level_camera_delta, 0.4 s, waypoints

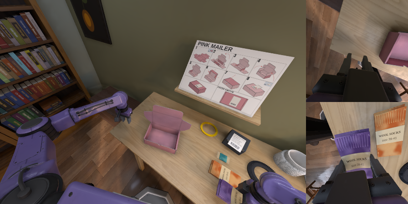R 396 667 19, -13 98 -11, 62 17 77, 71. L -184 613 423, 0 100 0, 94 0 -34, 35. Base. Camera 768, 0 71 70, 100 0 0

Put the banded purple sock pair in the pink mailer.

R492495525501498499499 L500500500 B500500500
